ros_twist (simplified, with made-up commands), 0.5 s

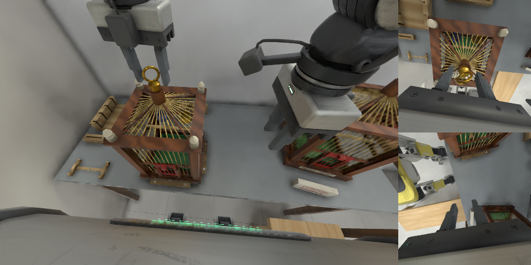R 269 -132 333, 0 -1 -100, 100 -2 0, 34. L 370 125 384, 1 0 -100, -14 -99 0, 50. Base. Head 4 55. Camera 112 5 551, 57 4 -82, 7 -100 0

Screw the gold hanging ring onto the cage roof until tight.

right_twist: {linear: {x: 0.000, y: 0.000, z: 0.000}, angular: {x: 0.00, y: 0.00, z: 0.00}}
right_gripper: {position: 0.034}
left_twist: {linear: {x: 0.000, y: 0.000, z: 0.000}, angular: {x: -0.02, y: 0.00, z: 1.97}}
left_gripper: {position: 0.050}
cmd_vel: {linear: {x: 0.000, y: 0.000}, angular: {z: 0.000}}
head: {pan: 0.00, tilt: 0.00}
